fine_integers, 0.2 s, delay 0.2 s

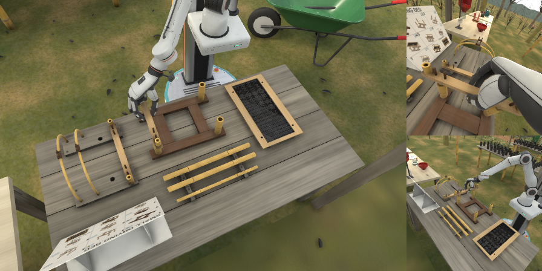R 540 -491 189, 33 2 -95, 7 -100 0, 24, tips 22 44 176, 33 89 178, 10 89 178, -14 60 80, -31 60 72. Base. Camera 1233 -508 1189, -45 20 -87, 31 95 6
53951,-49077,18857,-30881,-1148,-5180,2415,2169,4354,17633,3345,8890,17789,955,8907,17771,-1394,6012,7951,-3109,5954,7237,0,0,0

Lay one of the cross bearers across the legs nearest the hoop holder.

53975,-49068,17847,-30887,-1134,-5186,920,2357,6796,16868,3151,7675,17431,871,7639,17273,-1411,6045,7910,-3057,5951,7241,-3,3,0
